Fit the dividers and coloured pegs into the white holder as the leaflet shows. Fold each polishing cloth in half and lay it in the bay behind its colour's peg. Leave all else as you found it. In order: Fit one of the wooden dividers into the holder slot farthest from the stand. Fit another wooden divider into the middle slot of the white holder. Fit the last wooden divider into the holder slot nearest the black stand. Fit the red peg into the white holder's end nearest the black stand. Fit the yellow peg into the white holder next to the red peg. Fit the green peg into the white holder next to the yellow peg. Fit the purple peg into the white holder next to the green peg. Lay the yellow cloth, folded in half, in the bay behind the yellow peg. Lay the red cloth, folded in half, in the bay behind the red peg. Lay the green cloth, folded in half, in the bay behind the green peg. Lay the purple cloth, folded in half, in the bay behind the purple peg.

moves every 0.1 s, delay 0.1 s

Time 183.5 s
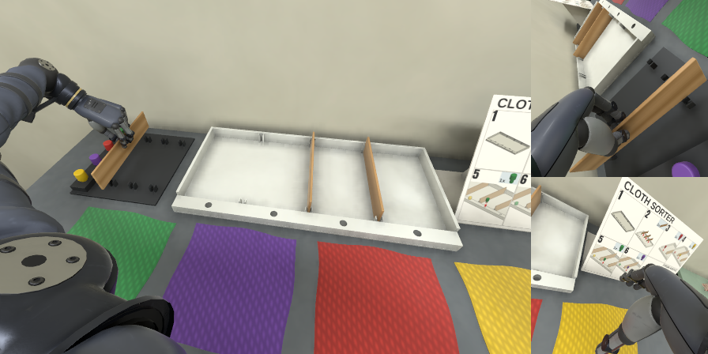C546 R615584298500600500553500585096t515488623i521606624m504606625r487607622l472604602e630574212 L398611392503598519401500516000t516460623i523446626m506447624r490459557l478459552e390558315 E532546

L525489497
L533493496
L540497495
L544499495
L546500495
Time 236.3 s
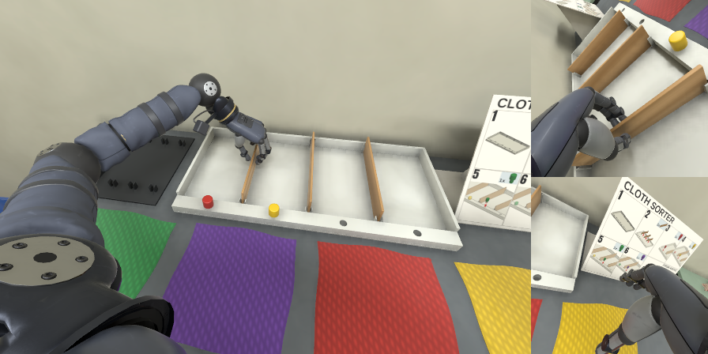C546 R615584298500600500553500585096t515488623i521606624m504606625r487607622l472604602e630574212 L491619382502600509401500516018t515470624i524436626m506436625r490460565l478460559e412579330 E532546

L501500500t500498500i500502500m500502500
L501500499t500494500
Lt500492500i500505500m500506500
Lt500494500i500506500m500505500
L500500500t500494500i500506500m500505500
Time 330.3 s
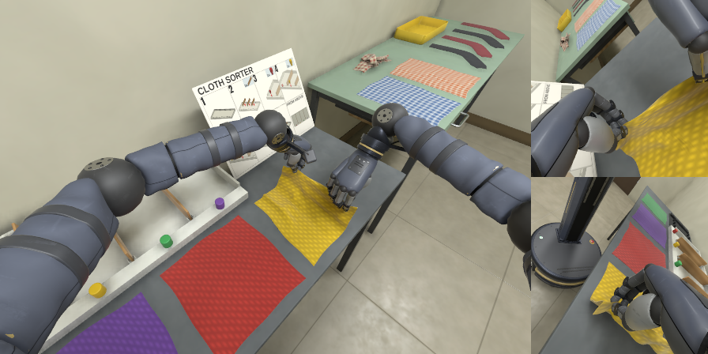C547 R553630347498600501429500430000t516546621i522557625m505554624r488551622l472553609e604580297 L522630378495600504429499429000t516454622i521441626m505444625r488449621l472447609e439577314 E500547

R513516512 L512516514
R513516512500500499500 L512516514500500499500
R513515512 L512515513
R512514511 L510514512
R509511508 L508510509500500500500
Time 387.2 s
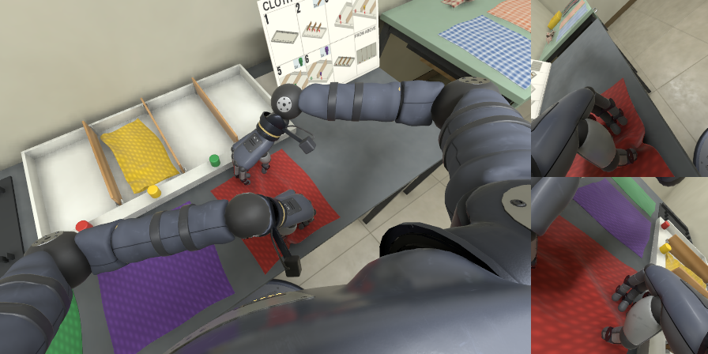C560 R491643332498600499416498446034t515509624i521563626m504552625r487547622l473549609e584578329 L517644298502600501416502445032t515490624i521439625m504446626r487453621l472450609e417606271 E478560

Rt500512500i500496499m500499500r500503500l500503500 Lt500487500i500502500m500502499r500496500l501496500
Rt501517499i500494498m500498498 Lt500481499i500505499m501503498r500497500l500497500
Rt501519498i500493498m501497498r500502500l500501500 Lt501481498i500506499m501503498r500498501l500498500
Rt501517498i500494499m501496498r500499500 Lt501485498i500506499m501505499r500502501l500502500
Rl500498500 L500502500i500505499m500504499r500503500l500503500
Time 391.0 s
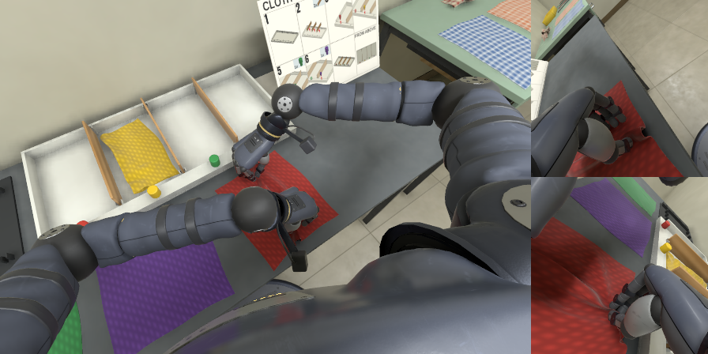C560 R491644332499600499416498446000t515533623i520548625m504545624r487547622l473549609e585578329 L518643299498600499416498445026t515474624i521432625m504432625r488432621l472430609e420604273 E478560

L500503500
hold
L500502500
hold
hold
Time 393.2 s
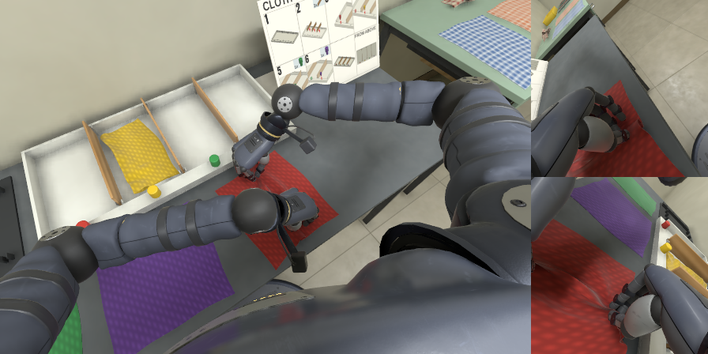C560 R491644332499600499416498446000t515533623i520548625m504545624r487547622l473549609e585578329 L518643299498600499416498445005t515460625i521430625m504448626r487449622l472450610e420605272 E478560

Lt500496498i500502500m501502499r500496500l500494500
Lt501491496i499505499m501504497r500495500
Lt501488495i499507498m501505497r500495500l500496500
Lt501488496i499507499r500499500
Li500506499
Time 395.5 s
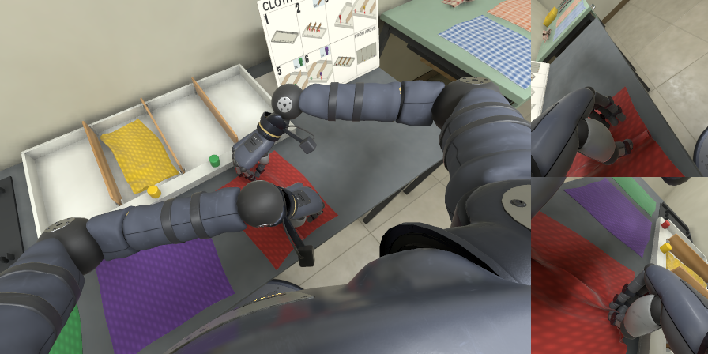C560 R491644332499600499416498446000t515533623i520548625m504545624r487547622l473549609e584578329 L521640300498600499416498445030t515475625i521431626m504430625r487430622l472428610e422603275 E478560

L500503500
L500503500l500495500
L500502500
hold
hold
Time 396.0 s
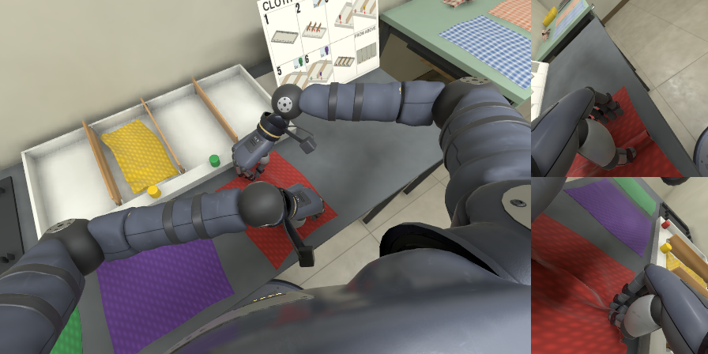C560 R491644332499600499416498446000t515533623i520548625m504545624r487547622l473549609e584578329 L521641300498600499416498445053t514487625i521420626m504419625r487419622l472416609e422603275 E478560

L499503500
L499507499
L499507499
L500504499t501498500i500501500r500503500l500503500
L499502499t501493500i500503500m500501500r500506500l500507500
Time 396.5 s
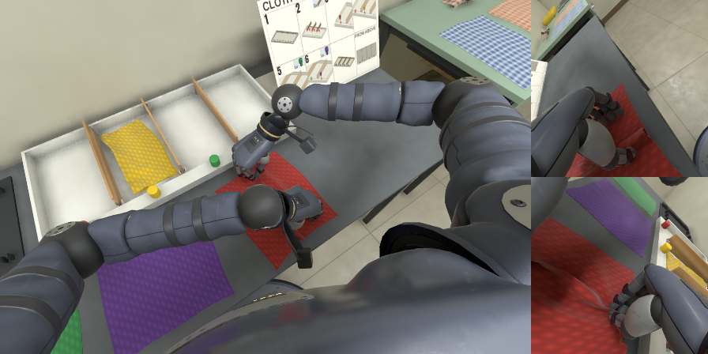C560 R491644332499600499416498446000t515533623i520548625m504545624r487547622l473549609e584578329 L521643300498600499416498445053t515487625i521420626m504419625r487419622l472416609e422604274 E478560

L498502499t501487498i500506499m500503499
L498502498t502476495i500513498m500507499
L497501498t503466490i500521496m500511498r500503500l500503500
L497501498t503469489i500521496m500512498r500504500l500504500
L497501499t501484494m500510498r500507500l500507500
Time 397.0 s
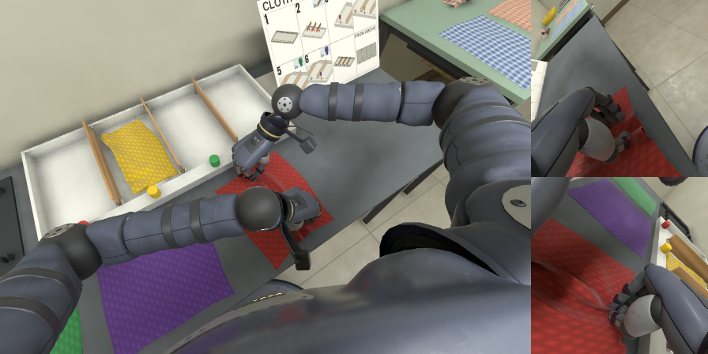C560 R491644332498600499416498446000t515533623i520548625m504545624r487547622l473549609e584578329 L520644299498600499416498445012t517458619i521434623m504428624r487426622l472424609e421604273 E478560

L498500499t497527508i500489503m500498502r500501500l501500500
L498500499t497533509m500496502r500501500l501500500
L498500498t497533508i500488503m500496502r500499500l500499500
L498500498t499508502i500496502m500501501r500502500l500503500
L498501499t500495500i500498501m500500501r500504500
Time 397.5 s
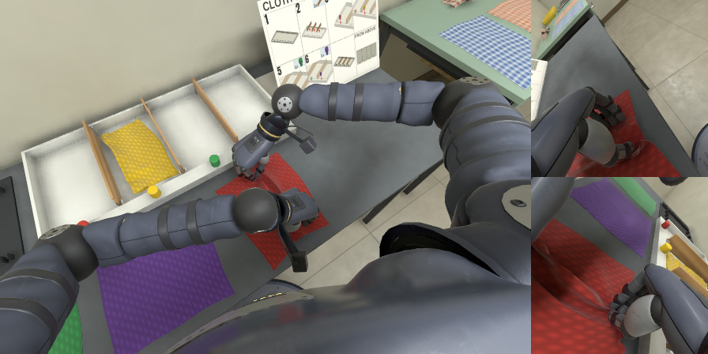C560 R491644332499600499416498446000t515533623i520548625m504545624r487547622l473549609e585578329 L519644299498600499416498445037t515482625i521430625m504429625r487429622l473427609e420604273 E478560

L498501499t501481497i500505499m500502499r500505500l500505500
L498502499t503470492i500513497m500506498r500505500l500505500
L498502498t504463485i499520494m500510497
L498501498t504466482i499522492m500511496r500503500l500503500
L498500499t502481490i500514495m500508498r500504500l500504500
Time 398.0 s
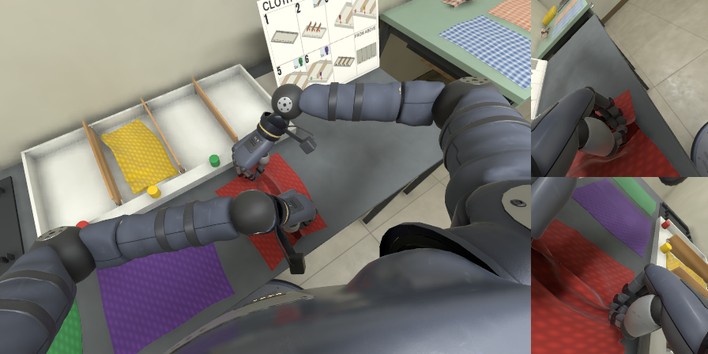C560 R491644332498600499416498446000t515533623i520548625m504545624r487547622l473549609e584578329 L518644298498600499416498445000t517451618i520439624m504437623r487435622l473433609e419605272 E478560

Lt501493497i500512496m500504499
Lt500500501i500508498m500500501r500504500l500504500
Lt500504503i499506499m500499501r500504500l500504500
Lt499508505i500504500m500498502
Lt499509504i500501500
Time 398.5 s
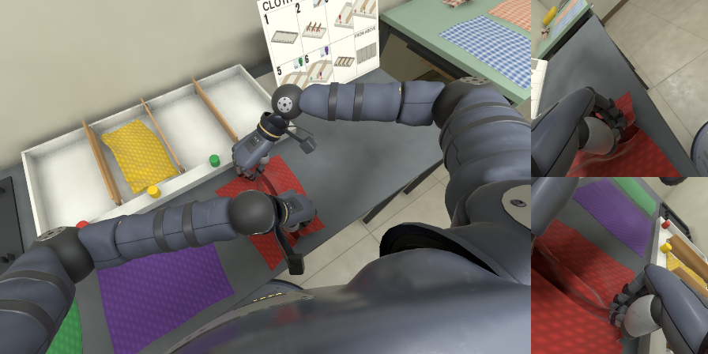C560 R491644332499600499416498446000t515533623i520548625m504545624r487547622l473549609e584578329 L517644298498600499416498445000t516450618i521442624m504441623r487441622l472439609e419605272 E478560

Lt500508503r500502500l500502500
Lt500506503i500499501r500502500
Lt500513503i500494501m500496501r500494500l500495500
Lt499512503i500493502m500495502r500492500l500492500
Li500492501m500495501
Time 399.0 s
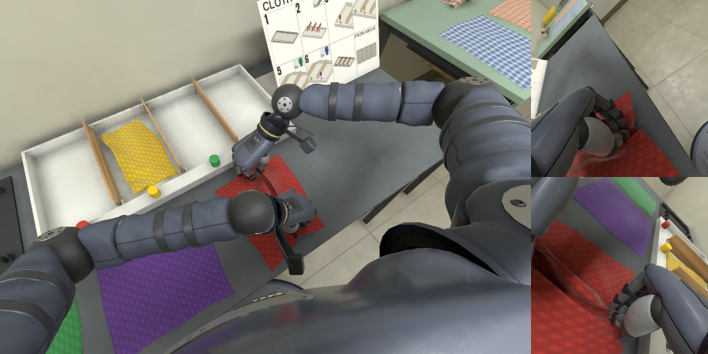C560 R491644332499600499416498446000t515533623i520548625m504545624r487547622l473549609e584578329 L517644298498600499416498445009t515464624i521441624m504438624r487440622l472439609e419605272 E478560

Li500493501m500496501r500497500
Lt500502500i500493501
hold
Li501495501m500498501
L500500500
L500498500i501496502m500499501
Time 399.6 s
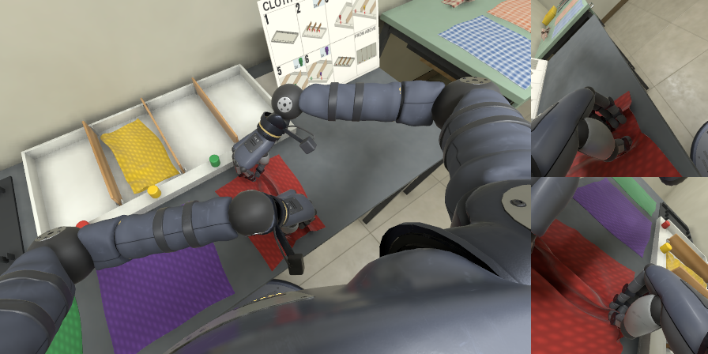C560 R491644332499600499416498446000t515533623i520548625m504545624r487547622l473549609e585578329 L517644298498600499416498445020t515471624i521435625m504435625r487435622l472433609e419605272 E478560

L500496500
L501492500i500499501m500501500
L500490500i499502499m500501499r500499500l500499500
L498489499i499503499m500501499
L495491497t500503500i500500499m500498500r500497500l500497500
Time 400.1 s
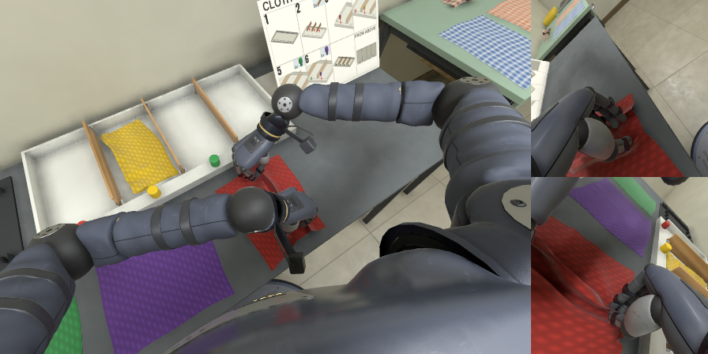C560 R491644332499600499416498446000t515533623i520548625m504545624r487547622l473549609e584578329 L517640297498600499416498445022t515471624i521433626m504435626r487435622l472433609e419604273 E478560

L491493494m500498500
L486495491t500504500i500497500m500497500r500497500l500497500
L482498489r500498500
L479501488
L478502486m500499500
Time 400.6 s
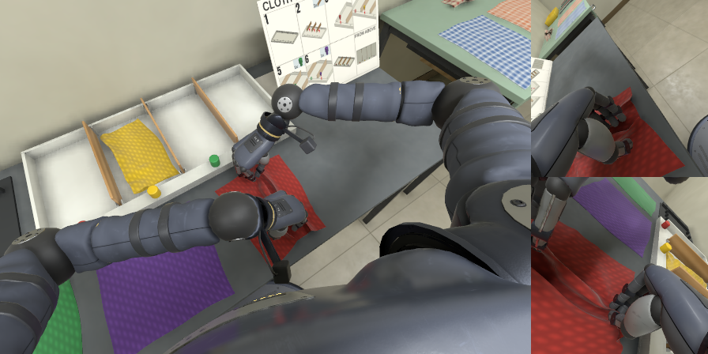C560 R491644332498600499416498446000t515533623i520548625m504545624r487547622l473549609e584578329 L510637293498600499416498445028t515475624i521431626m504432625r487431622l472429609e413603271 E478560

L478504486e476497486
L480505488
L484506491
L491508494
L496509497
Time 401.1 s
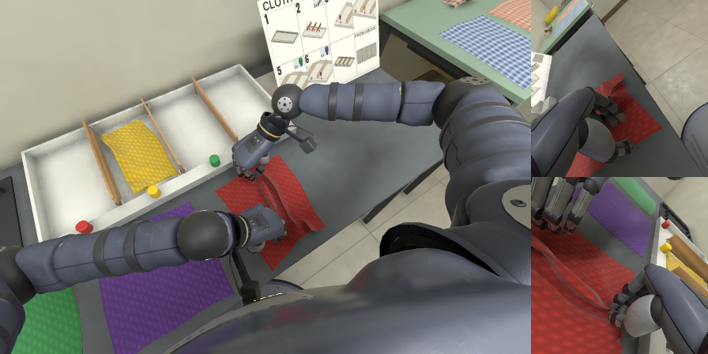C560 R491644332499600499416498446000t515533623i520548625m504545624r487547622l473549609e585578329 L500640287498600499416498445029t515475624i521431626m504431625r487431622l472429609e402602263 E478560

L499508499
L500505500
hold
hold
L500502501
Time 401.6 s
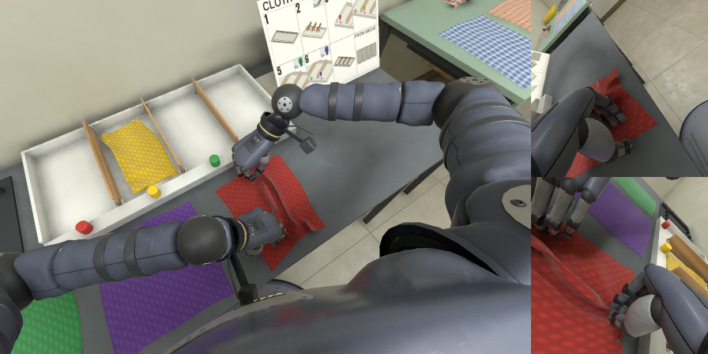C560 R491644332499600499416498446000t515533623i520548625m504545624r487547622l473549609e584578329 L499643286498600499416498445029t515475624i521431626m504431625r487431622l472429609e401603261 E478560

L500503501
L500503500
L499502499
L497501498
L495501497
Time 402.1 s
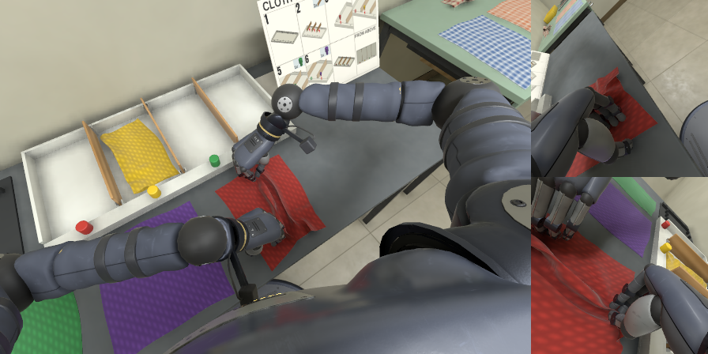C560 R491644332499600499416498446000t515533623i520548625m504545624r487547622l473549609e584578329 L499644287498600499416498445029t515475624i521430626m504431625r487431622l472429609e401603261 E478560

L494502496
L493502495i500503499
L491502494i500505499
L491502494
L491501494i500505499
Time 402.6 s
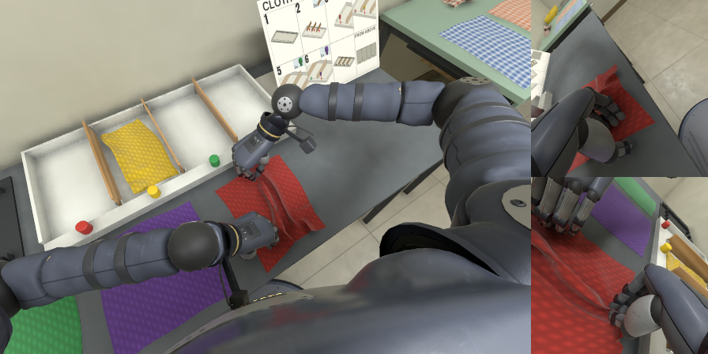C560 R491644332498600499416498446000t515533623i520548625m504545624r487547622l473549609e584578329 L496644284499600500416499445030t515475624i521429626m504431625r487431622l472429609e397602258 E478560

L491501494i500505499
L492501494
L492501495i501500500m500501500
L495501496i500498501
Lm500503500
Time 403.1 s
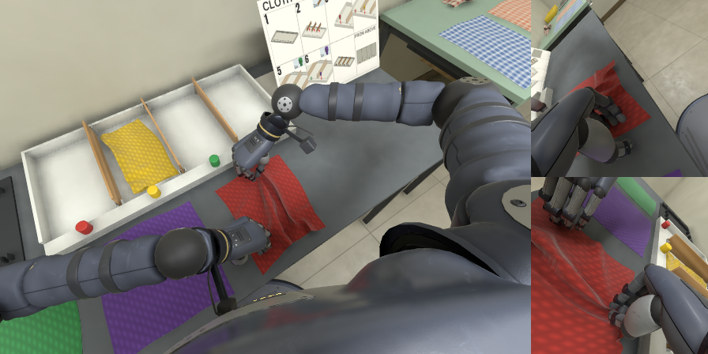C560 R491644332498600499416498446000t515533623i520548625m504545624r487547622l473549609e584578329 L492643282498600500416498445028t515475624i521433625m504429626r487431622l472429609e393601254 E478560

hold
Li500499500m500504499
hold
hold
Li500499500
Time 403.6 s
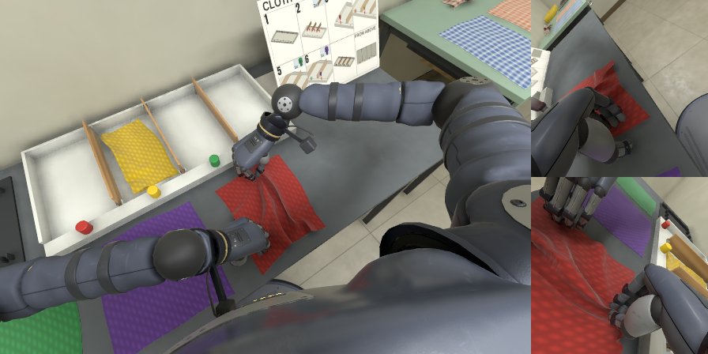C560 R491644332499600499416498446000t515533623i520548625m504545624r487547622l473549609e584578329 L492644282498600499416498445028t515475624i521432625m504432625r487431622l472429609e393601254 E478560

Lm500499500
Li500499500
L500498500
L500495500
L501490501
L502486502
L506486505i500501500
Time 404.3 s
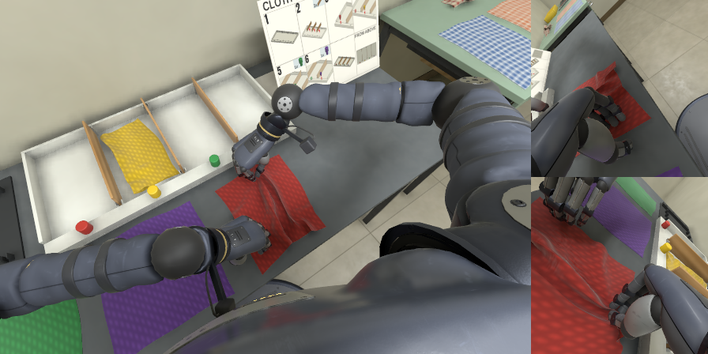C560 R491644332499600499416498446000t515533623i520548625m504545624r487547622l473549609e584578329 L492641282498600499416498445029t515475624i521431625m504432625r487431622l472429609e393601255 E478560

L512488510500500499500
L522493517501500498500
L529497523e526501525
L533499527501500499500
L534499528502500498500
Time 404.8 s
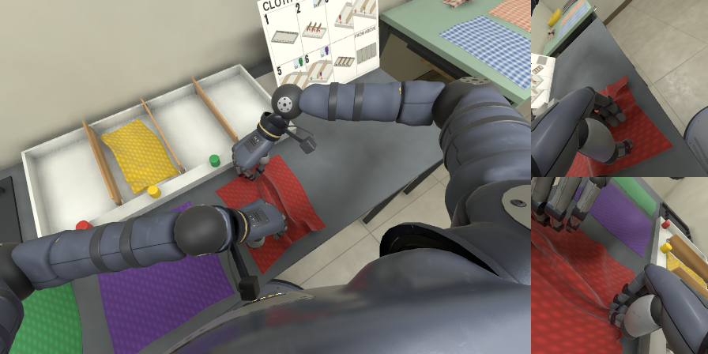C560 R491644332499600499416498446000t515533623i520548625m504545624r487547622l473549609e585578329 L502637290500600500416500445028t515475624i521432625m504432625r487431622l472429609e401601264 E478560

L534499527
L533499527501500498500
L532500526501500498500
L529501524502500498500
L520504517
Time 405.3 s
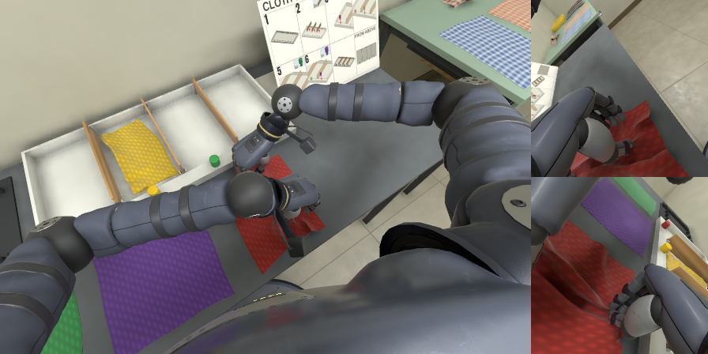C560 R491644332499600499416498446000t515533623i520548625m504545624r487547622l473549609e584578328 L521636305503600502416503445028t515475624i521432625m504432625r487431622l472429609e419601275 E478560

L511508510501500499500
L504511504
L501512501
L500510500
L499507500
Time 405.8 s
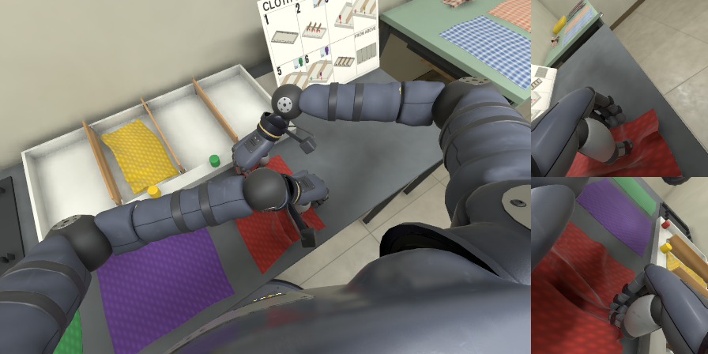C560 R491644332499600499416498446000t515533623i520548625m504545624r487547622l473549609e584578329 L525641309504600503416505446028t515475624i521432625m504432625r487431622l472429609e425603276 E478560

L499505500
L500505500
L501503500
L502502501
L504502502
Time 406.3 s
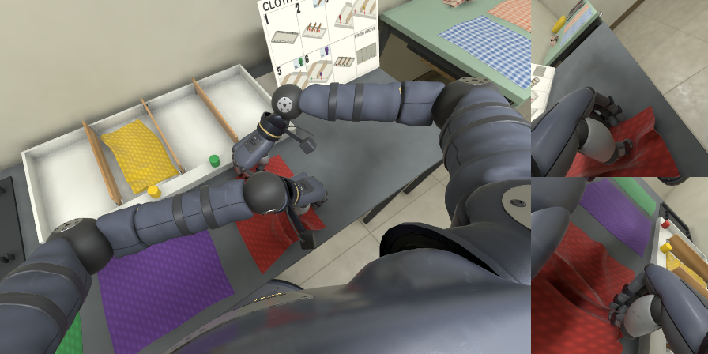C560 R491644332499600499416498446000t515533623i520548625m504545624r487547622l473549609e584578329 L525644309504600503416505446028t515475624i521432625m504432625r487431622l472429609e425604275 E478560

L506502503
L508502504
L509502505t502494499e507498505
L510502506t502492499
L511502506
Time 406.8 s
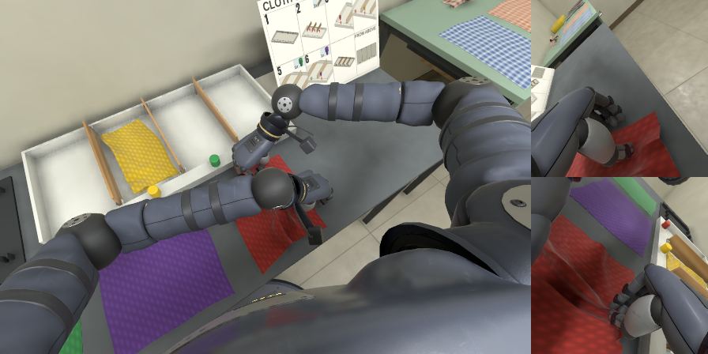C560 R491644333499600499416498446000t515533623i520548625m504545624r487547622l473549609e585578329 L528643311504600503416505446034t514480625i521432625m504432625r487431622l472429609e428603277 E478560

L512502505t502491498
L511502505t502492498
L511501505t502492498
L511501506t502494499
L511500506t501496500
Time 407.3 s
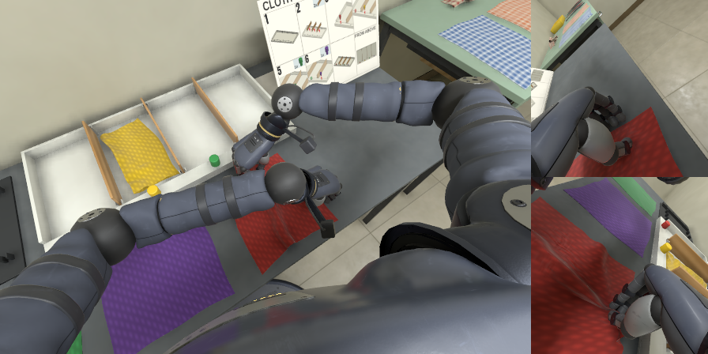C560 R491644332499600499416498446000t515533623i520548625m504545624r487547622l473549609e584578329 L534644314504600503416504445026t515473623i521432625m504432625r487431622l472429609e434602279 E478560

L511500505t501498500
L511500505t501499501
L511501505
L510501505
L509502505
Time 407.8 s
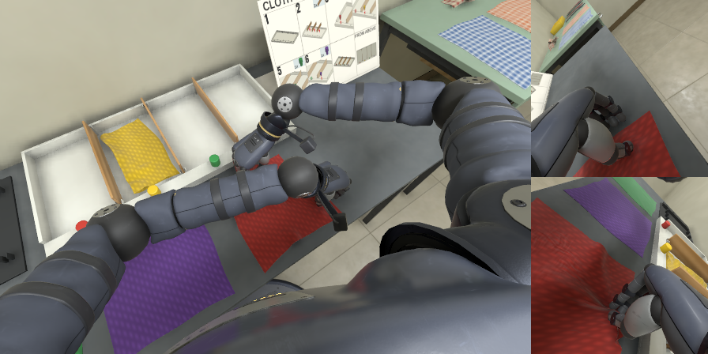C560 R492644332499600499416499446000t516533623i520548625m504545624r487547622l473549609e585578329 L540643317504600503416505446031t514478625i521432625m504432625r487431622l472429609e440601281 E478560

L506502503
Lt503491498
Lt504490498
Lt504489498
Lt505490498
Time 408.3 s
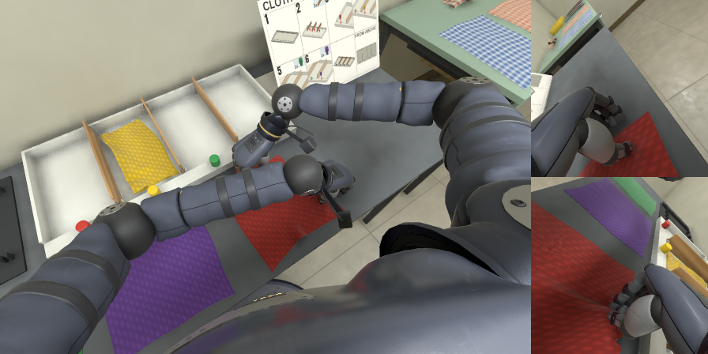C560 R492644332499600499416498446000t516533623i520548625m504545624r487547622l473549609e585578329 L542643318503600503416504446030t513477625i521432625m504432625r487431622l472429609e442601281 E478560

L501501500
L501499500
L501496499t505492499
L500492497t503497500
L497489496499500501500t498507501i500497500m500497500r500498500l500497500
L490490494t497509501
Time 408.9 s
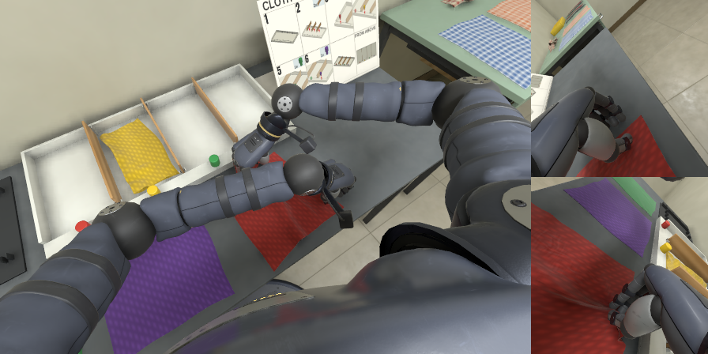C560 R491644332498600499416498446000t516533623i520548625m504545624r487547622l473549609e584578329 L542642317504600503416505446021t518468623i521432625m504432625r487431622l472429609e442601281 E478560

R500500500 L484494490t497509501i500497500m500496500r500497500l500496500
R500499500 L479497486499500501500t499507500i500497500m500496500r500496500l500496500
R500498500 L475498484t499505500i500496500r500496500l500496500
R500498500 L474499484t500505500i500495500m500496500r500495500l500495500e473500494
R500497500 L475500484t500504500m500497500
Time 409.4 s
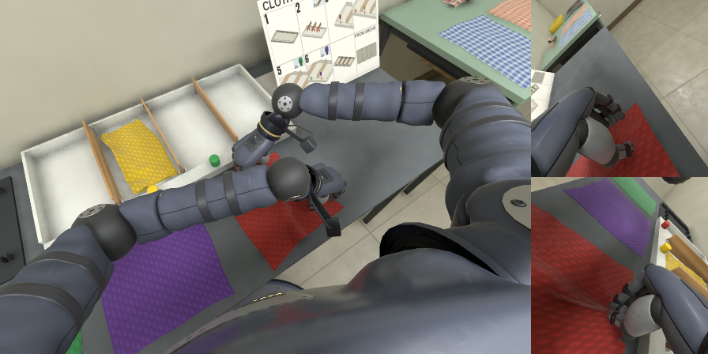C560 R491643332499600499416498446000t516533623i520548625m504545624r487547622l473549609e585578329 L534639312502600502416503446036t515479624i521428625m504427625r487427622l472424609e433601280 E478560

R499495500 L479500487500500501500t500504500i500497500m500496500r500496500l501497500
R500493499 L484501490i500498500
R500490499 L488502492l500499500
R500489500 L489504494t500501500i500498500m500499500r500499500l500499500
R500489500 L490504494t500501500i500499500
